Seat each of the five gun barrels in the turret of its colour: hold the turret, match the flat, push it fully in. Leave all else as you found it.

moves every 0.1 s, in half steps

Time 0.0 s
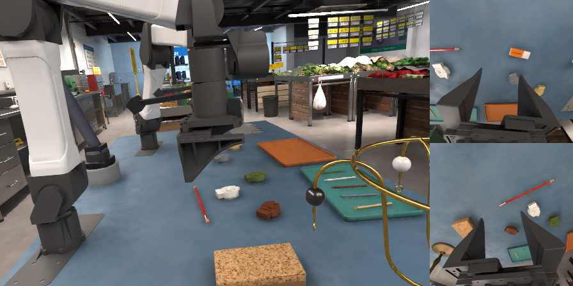C515 R485544363499600501503499600075 L482544430499600500504500600075

R500500500500500500460 L500500500500500500488
R509500501499500498460 L502500506500504500500
R524498501500498496460 L507500512500510500500
R553498502501498493464 L512502525499522498500
R586496504501496487500 L524506542499536498500
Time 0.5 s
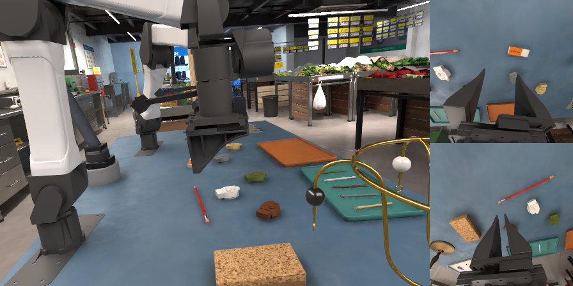C515 R488544363500600501502499600013 L482544431499600500509500600063

R615498507501494482500 L534508557499548498500
R637500507502494478500 L543506569499560498500
R651506505503492475500 L548506575499568498500
R660512500502492473500 L550506579498572496500
R662518499502492473500 L553508582498572496500
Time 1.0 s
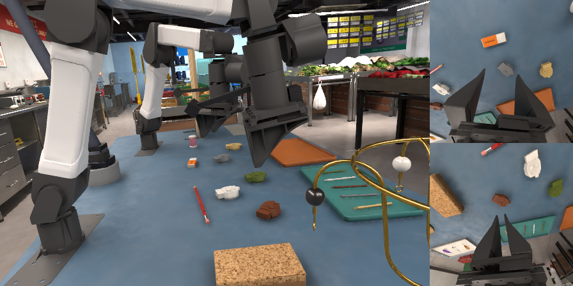C515 R519544365517598503497498600013 L492547447499600500555500584063

R659524498502492473500 L553510582499572498500
R653530500500492474500 L553512582501572497500
R653532498500492474500 L553514582501574497500
R653538498499492472500 L550514581501574497500
R649544495499492472500 L550514579499572498500
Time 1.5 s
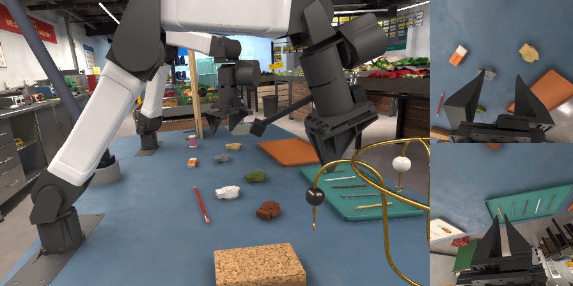C515 R550549365536593504491499600013 L502550463500600501590500544063

R632554496498492475500 L545516573499568498500
R613562495499494481500 L541522563501562497500
R582564495499496487500 L531532550502550499500
R556560494500496494500 L521544537503538503500
R530552494 L513544527502524504500
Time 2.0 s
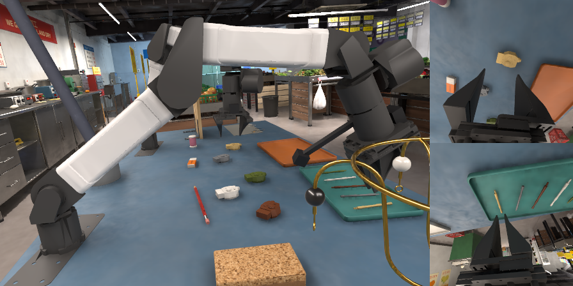C515 R569561364545589505488501599013 L509557474499600501600501506063

R511544495499498503500 L507538517
R505534496 L502532510
R501532497 L499524507
hold
hold
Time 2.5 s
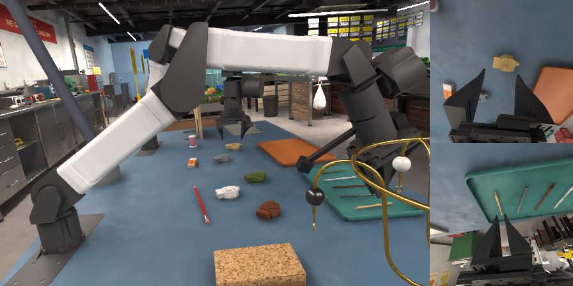C515 R570562364546589504487502599013 L510560475499600501600501503063

R497528497500500506500
R497526497
hold
hold
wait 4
R500504496499500498500 L499518507
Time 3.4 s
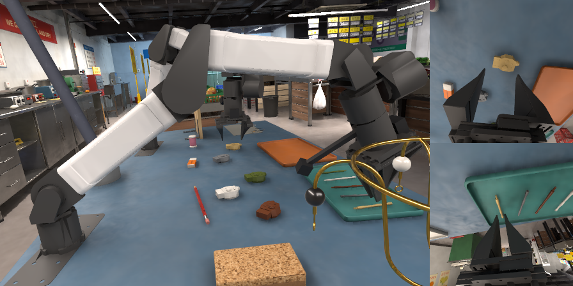C515 R569564364545589504487501599013 L510560475499600501600501503063

R502496495498500496500 L499524509503502501500
R498502496498502496500 L499536509
R494506500 L502544510502500499500
R498500501 L504542509501500497500
R502492499 L504534509
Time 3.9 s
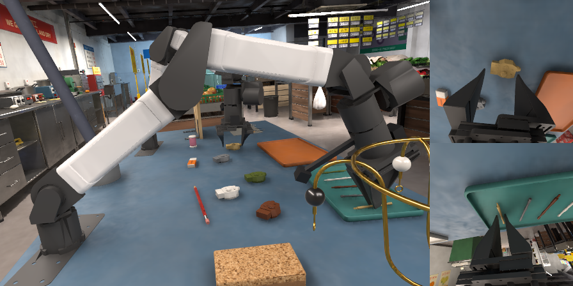C515 R569567365545589504488502599013 L510566476501600501600499503063

R502492499 L501524508
hold
hold
hold
R499496498 L500506504503500501500
R499502498498502501500 L501502502502500499500
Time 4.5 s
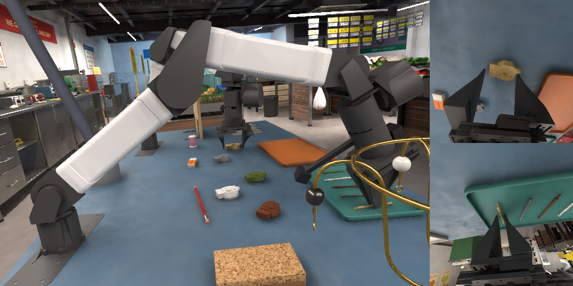C515 R569567364546589504488502599013 L510567476502600501600498503063

L503500501
hold
hold
R501502497500500500495 L503500501500500500497
hold
R501502502500500500497 L503502501500500500497
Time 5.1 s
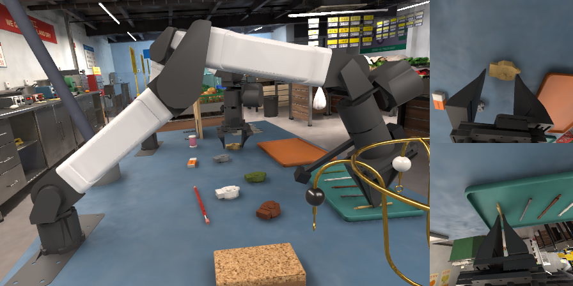C515 R569567364546589504488502599003 L510567476502600501600498503057

hold
L503500501502500499497
hold
L503500501500500500497
hold
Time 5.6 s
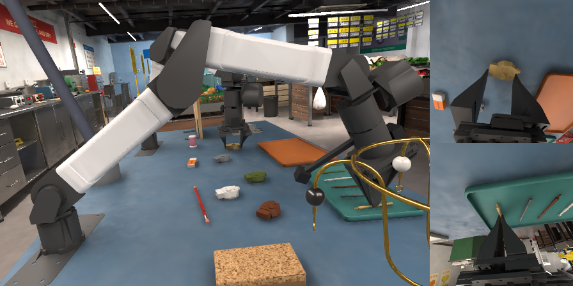C515 R569567364546589504488502599003 L511567476502600501600498503051

L503502501500500500497
hold
L502500499500500500497
hold
L503502501500500500497
hold
hold
L501500502500500500497
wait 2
R502496499 L504488500
R502486499498500501500 L506474500499500498500
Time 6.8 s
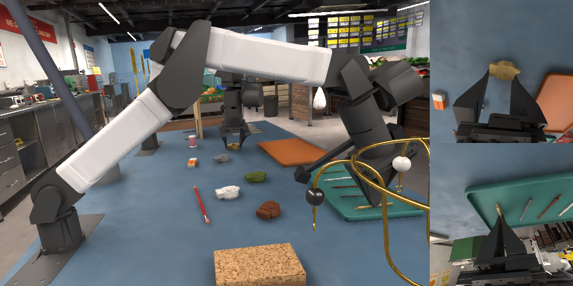C515 R569567364546589504488502599003 L511567476502600501600498503046

R500472506496498502500 L506456498
R501460508494494502500 L507444497
R493454520489486500500 L508438499498500494500
R485452536483478500500 L507442497
R471464551476468499500 L507456497
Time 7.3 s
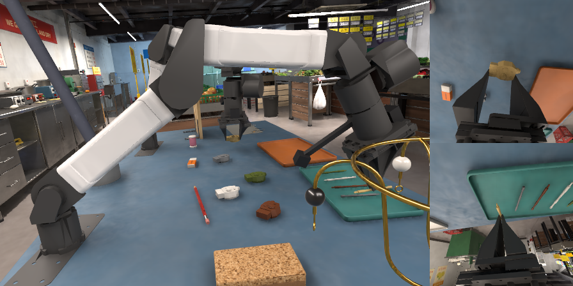C515 R569559366546589502484506599003 L511560476501600501600499502046

R466462559471462497500 L509468501496498495500
R458462560466456496500 L518468501493494494500
R460462560465456495500 L531458502489488494500
R454466557463454494500 L552434505481480490500
R450470557463454494500 L567412510474474489500
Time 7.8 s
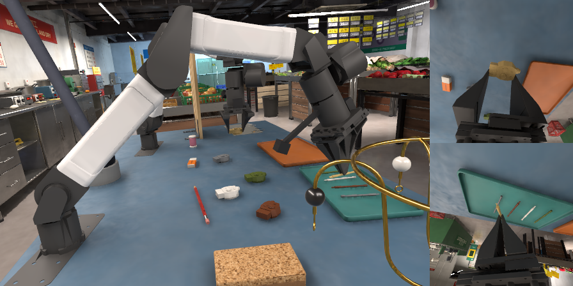C515 R560555379546589495454528584003 L515552476505600496600495508046

R444476553462454496500 L573396516469468487500
R445478550464454497500 L572388518466464486500
R441480546464456495500 L562390509462462487500
R439478540464456495500 L553400492458462491500
R435478537461456494500 L539418458451460496500
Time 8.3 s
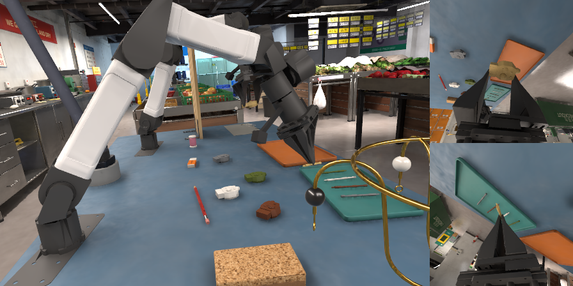C515 R547553390550586488431548554003 L530529478520594474594489534046

R434476535461454494500 L528434426445460503500
R433476532461454494500 L516448396441460515500
R431478528464456495500 L510454375438462523500
R430480524463456494500 L501454359437468530500
R429482522463458494500 L488448354436474535500
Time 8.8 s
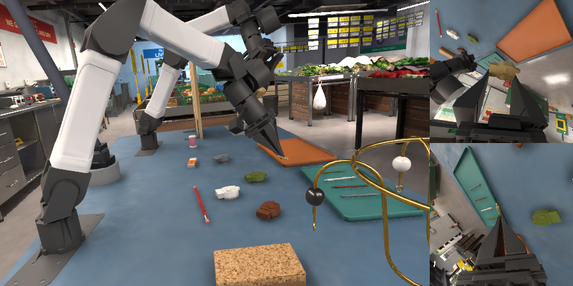C515 R533550397557580482421559514003 L533517457524579443579517558046

R428482519461458494500 L479440358439480540500
R428482514460458492500 L471436361441484546500
R428484510460456492500 L465436367446488552500
R427484506460456492500 L458444370449492555500
R428484503459458491500 L452464373458498556500
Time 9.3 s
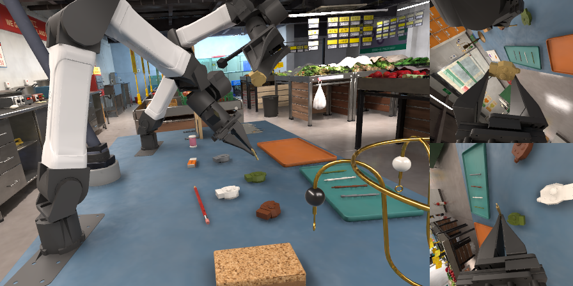C515 R519548400565574479424560476003 L528505431513557419561560552046

R428484499459460491500 L448488372468502554500
R431486494459460491500 L438522374480504551500
R431486489459460491500 L430542375488504546500
R433486484459460489500 L421552379492502540500
R436486481461464488500 L408542386494502537500
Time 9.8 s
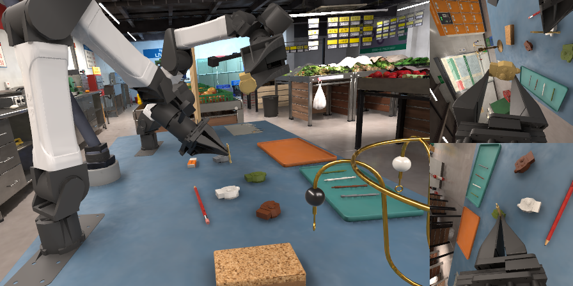C515 R503546399575563480442549435003 L516508402494543410531587539046

R447484476466470490500 L399530396491502532500
R458480476471476492500 L400522407492504529500
R471474477481484495500 L412518428493504525500
R481474480490490496500 L429512449495504519500
R490480485 L454502471
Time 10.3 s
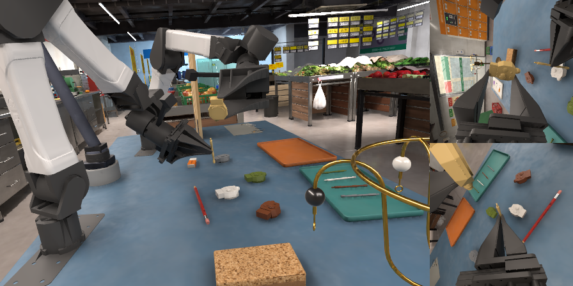C515 R495543395581556483456539419003 L498517384483537409511593536046

R494490490495498498500 L473492487
L486486497497500499500
hold
L496488500
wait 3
R498494494
R500488496497500499500
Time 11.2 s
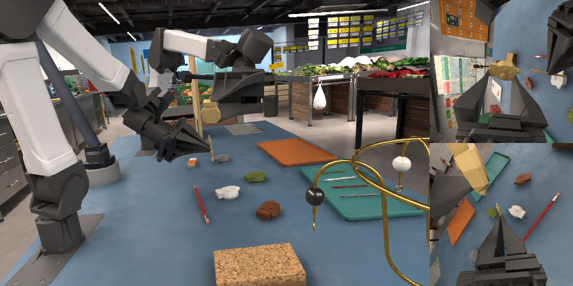C515 R494541394582555483457539419003 L496518382482537409509593535046

R504480498498498496500
R506472500
R507468501
R507466501498498496500
R506470500
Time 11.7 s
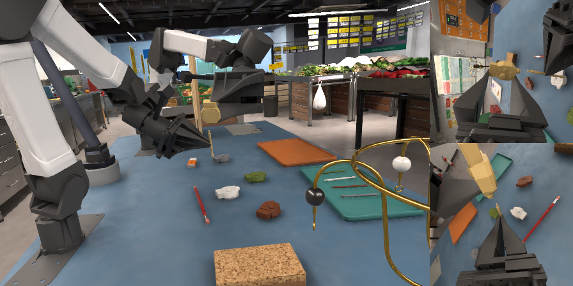C515 R495538394582555483458538417003 L496518382482537409509593535046

R507474497498500496500
R506480498
hold
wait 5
R504490498502502499500
R504490498504502500500
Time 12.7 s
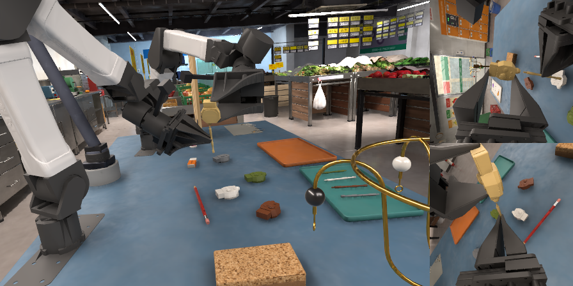C515 R495537394582554483459537417003 L496518382482537409509593535046

R503488497
R502486495504502500500
R502484495
R500486496503502501500
hold
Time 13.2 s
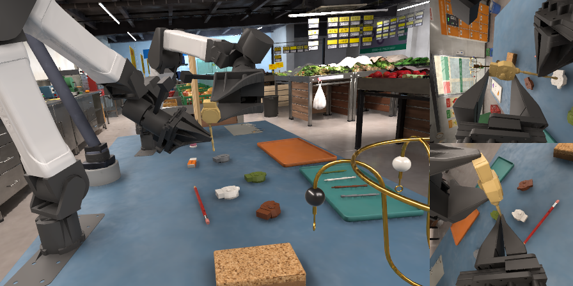C515 R496535393582555483458538418003 L496518382482537409509593535046

hold
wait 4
R503478492501506491500 L500518506507498501500
R507462484497508482500 L505550513516496507500
R509438475493514473500 L503588523529494512500
R509414464490520461500 L503624533539492516500
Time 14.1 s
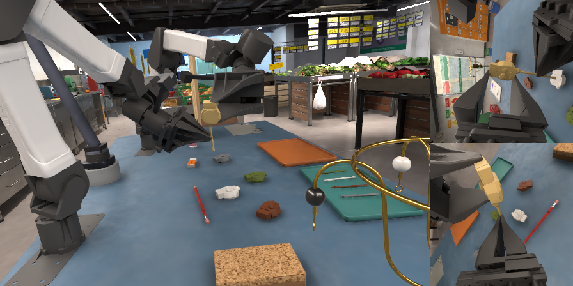C515 R496535392582554482457538418003 L496519383483538409509593537046

R509392453489526451500 L502662547551490520500
R508372445487532443500 L498692559562488525500
R506362441488534438500 L497710568568488529500
R505352438486536434500 L498722574572488529500
R505350438 L499724576
R506354439 L500720574
R508366445487532441500 L501702566564488526500
R510380451489528446500 L506680556557488524500
R511394457490526454500 L506658547550490521500
R511412463492520460500 L506634536542492518500
R509438475493514473500 L507594523529494512500
R507468486496508484500 L506552510516496507500
R502492495498502496500 L502512504503500503500
R497512503500496506500 L498478496493502499500
R496520506502494510500 L495466493490504497500
R495524509502494510500 L495462493488504496500
R495524509502494510500 L498462494
hold
L498462494
hold
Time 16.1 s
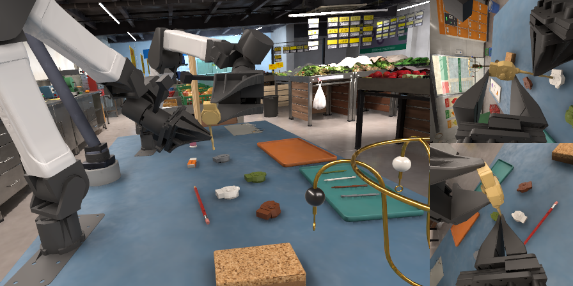C515 R495535393582554482457537418003 L496518382482538409509593536046

R496524506502494510515
hold
R496518506501496508500
hold
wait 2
R495500504501500502500
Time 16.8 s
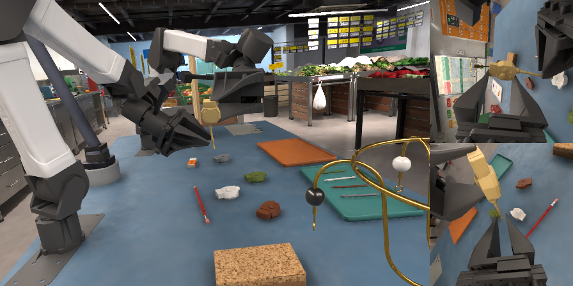C515 R495537393581557484458536417018 L496517382482536408510593535046

R489492505499500498500
R483484505498502496500 L503480503495502493500
R480476508498502494500 L511492511500500489500
R480472508500504494500 L521514526506498478500
R481474508500504494500 L537536543512494467500
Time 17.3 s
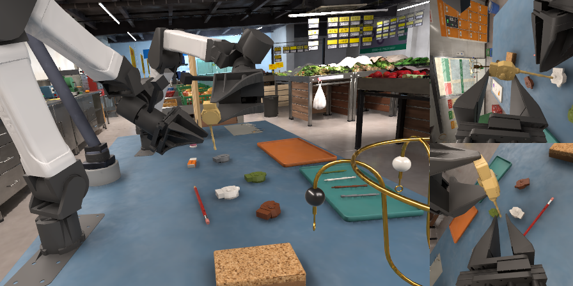C515 R492534394582555482457537417018 L497519383483538409514592536046

L552560570520494453500
R500490504504504498495 L557578593529498445500
R511496506509510501500 L558586610539504441500
R523498510519518503500 L554584623543510441500
R538500513531528507500 L546578635546516444500
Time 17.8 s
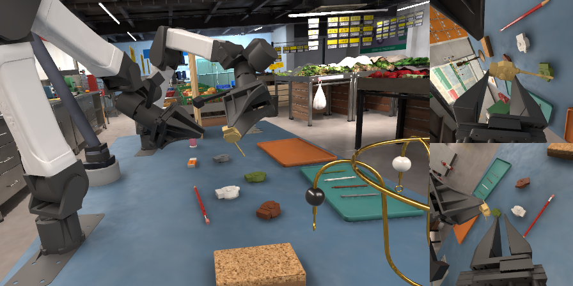C515 R492532395581555481453541421013 L508535401501560420546571554046

R550504516540538508500 L538568642550522447500
R561508518547546509500 L532562649552528453500
R570512519551550507500 L525556652552532457500
R578516516552552507500 L520548654554536463500
R583518512552554507500 L511540655554540469500
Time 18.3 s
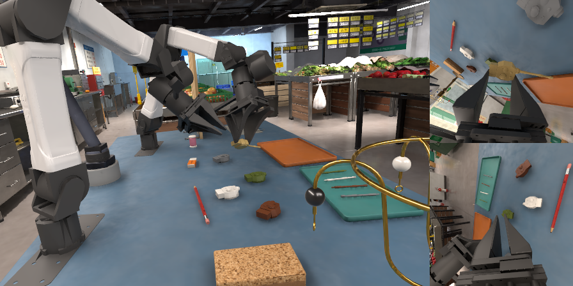C515 R504534398571566477431559457013 L515550431511583446575528559046

R585522507552556505500 L506532653555546476500
R585526502552556505500 L502526653553550481500
R587530497551556503500 L491520648551552488500
R588532494551556503500 L483514643551554492500
R590534487550558501500 L478510632547554498500
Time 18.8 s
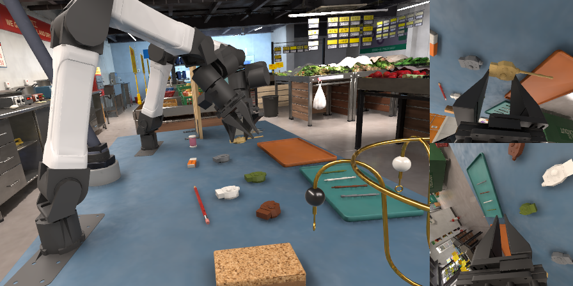C515 R522538399560577478424563512013 L515557462509597477595499533046

R590536483548558502500 L478510617542550502500
R590538476548560502500 L482522594533542506500
R590540472548558502500 L485534569525532507500
R588540466548558500500 L489542543515520505500
R586542463548560500500 L495544526
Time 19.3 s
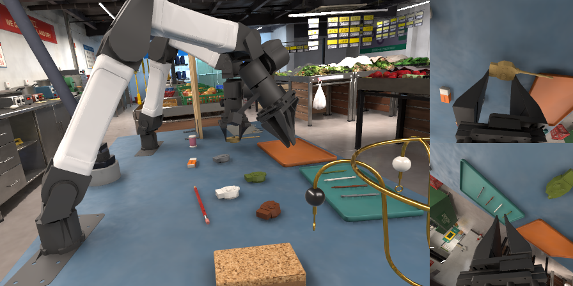C515 R541545395552584483440550562013 L511562480502600498600498503046

R584542457548560500500 L499540513
R584544451547560498500 L497534510503500503500
R580542442547560498500 L497526510
R578544436547560498500
R573546436544556497500 L497512510
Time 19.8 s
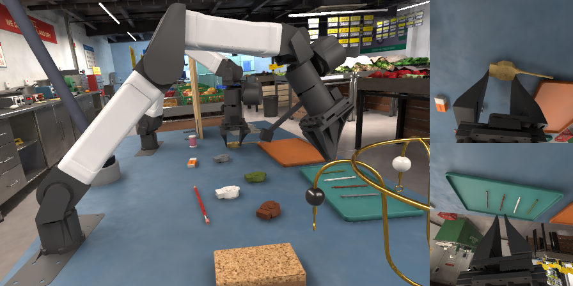C515 R557552386549587491471526592013 L511567481502600499600498502046

R565552441538550498500 L497512510
R547560451530540501500
R532562461522528502500
R520538475514516498500
R518508486508508493500
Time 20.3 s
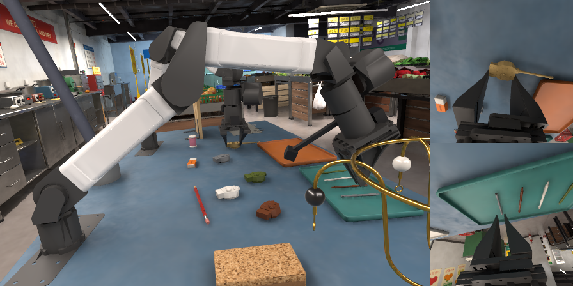C515 R568561376548588497502503600013 L511567481502600499600498502046

R510502494
hold
hold
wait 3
L497512510503500503517
R500498504
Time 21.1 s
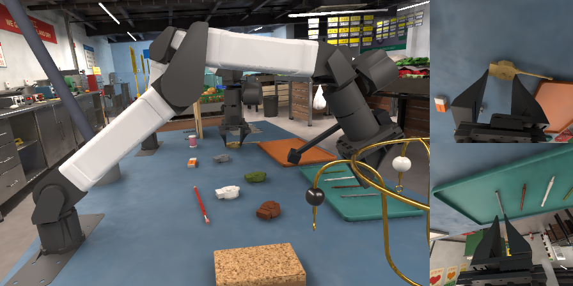C515 R570562375550587497503502600013 L511567481502600499600498502061

R499504507501502497500
R498510505
R496514506
R499510507
R500502506
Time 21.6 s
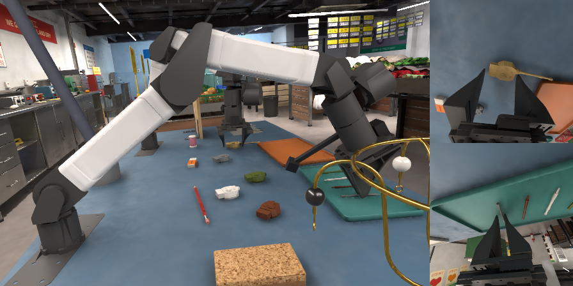C515 R569567375549587497504502600013 L511567481502600499600498502063

R502494506
hold
R500494506499500498500
R502498504
R501502502500500500500
R501504502500500500496
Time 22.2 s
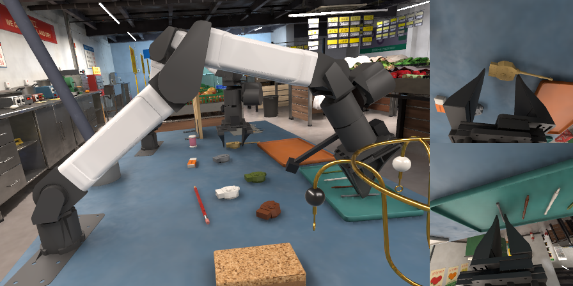C515 R569567375549587496504502600009 L511567481502600499600498502063

hold
R502502504500500500497
hold
R501502502500500500497
hold
hold
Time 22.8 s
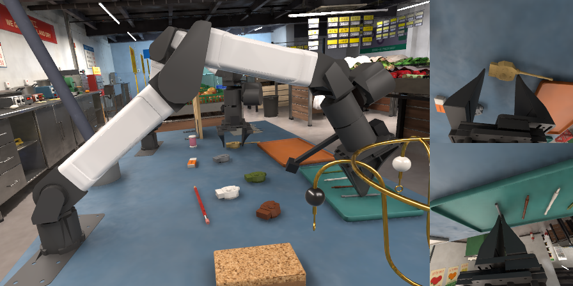C515 R569567375550587496504502600003 L511567481502600499600498502063

R502498504500500500504 L500494506502500499500
R502490504501500502500 L505478502
R499476503503502503500 L506458493499498498500
R496464506508504503500 L507440480498494496500
R484456515518510508500 L505436455498484496500
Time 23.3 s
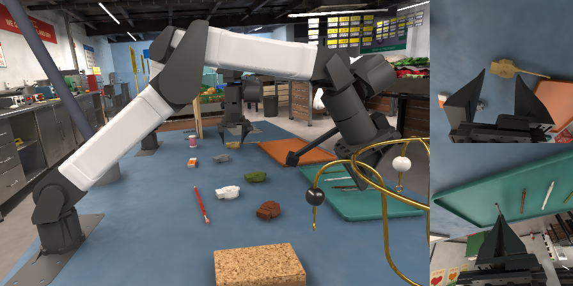C515 R569563375549587497505501600003 L511563480500600500600500504063

R470454523529516512500 L497440424499476498500
R455462531542526519500 L485452389498466501500
R443472536551532525500 L471472371500458504500
R436466539555538529500 L456494367503454507500
R432458539556540531500 L449508374503456507500
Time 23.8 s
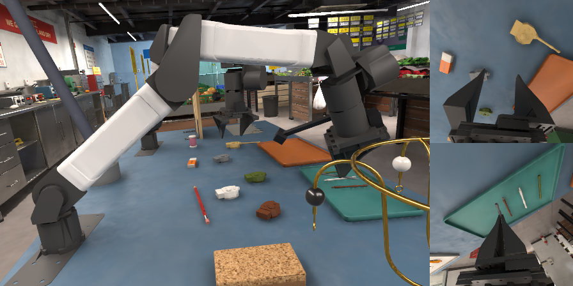C515 R560559382536592516524475594003 L508554459501600499596500528063

R437454536551538531500 L453518394502466506500
R444458532546534529500 L461526421501474502500
R457468526536526524500 L470534454502484504500
R466476518525520520500 L478538479502492504500
R479482511514512514500 L484530493
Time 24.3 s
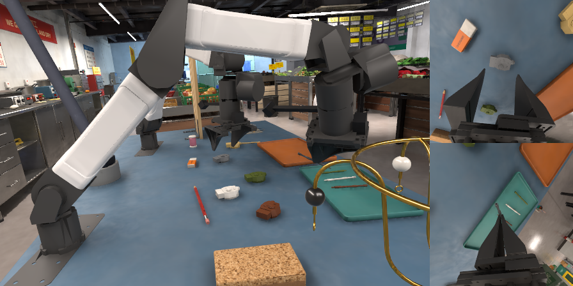C515 R550553389524590537550456575003 L501559444499600499589501545063

hold
hold
R495486498 L493510499
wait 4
L495514498
L495522498
